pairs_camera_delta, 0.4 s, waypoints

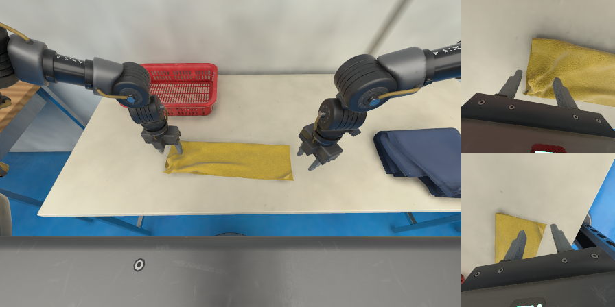R 249 21 573, 0 53 85, 41 77 -48, 50. L -225 -11 659, 3 53 85, 100 6 -7, 63. Base. Head 0 58. Camera 1398, 0 -53 -85

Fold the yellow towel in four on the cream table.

R: position x=+0 y=+0 z=+0 | L: position x=+4 y=+18 z=+27 rotation rx=+0.0 ry=+1.3 rz=-0.8 | base forward=+0 left=+0 turn_left=+0.0
